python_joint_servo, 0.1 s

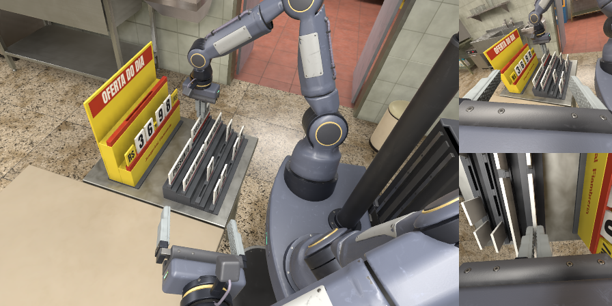R joints -2 22 -16 103 -17 52 98, 436 -318 153, 0 0 -100, 98 -18 0, 4. L joints 40 -2 3 117 55 93 31, 336 210 367, 25 -95 -19, -92 -16 -37, 110. Torso joints 543. Base. Camera 287 468 829, 3 -68 -73, -99 -13 8
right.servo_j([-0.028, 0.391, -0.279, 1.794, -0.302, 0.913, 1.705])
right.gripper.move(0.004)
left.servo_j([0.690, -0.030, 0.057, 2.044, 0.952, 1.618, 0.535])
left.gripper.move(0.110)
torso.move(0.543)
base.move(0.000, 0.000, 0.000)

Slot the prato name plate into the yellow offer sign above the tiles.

right.servo_j([-0.068, 0.359, -0.269, 1.709, -0.294, 1.043, 1.714])
right.gripper.move(0.000)
